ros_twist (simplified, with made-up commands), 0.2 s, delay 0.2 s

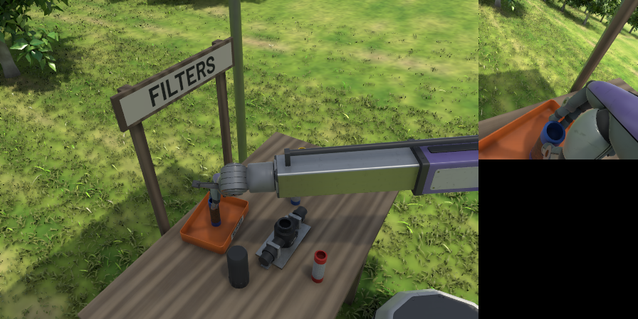R 867 244 957, 27 12 -96, 45 -89 2, 26, tips 15 25 122, 24 67 123, 6 66 123, -8 28 65, -17 31 56. Base. Camera 444 841 1688, 38 -69 -62, -89 -44 -5

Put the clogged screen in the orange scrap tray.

twist: {linear: {x: 0.001, y: -0.001, z: -0.002}, angular: {x: 0.00, y: 0.00, z: 0.00}}
gripper: {position: 0.033}
thumb: {thumb_x: 0.001, thumb_y: -0.023, thumb_z: 0.001}
index: {index_x: 0.001, index_y: 0.024, index_z: 0.000}
middle: {middle_x: 0.000, middle_y: 0.026, middle_z: 0.001}
ring: {ring_x: 0.000, ring_y: 0.000, ring_z: 0.007}
little: {little_x: 0.000, little_y: 0.000, little_z: 0.000}
cmd_vel: {linear: {x: 0.000, y: 0.000}, angular: {z: 0.00}}
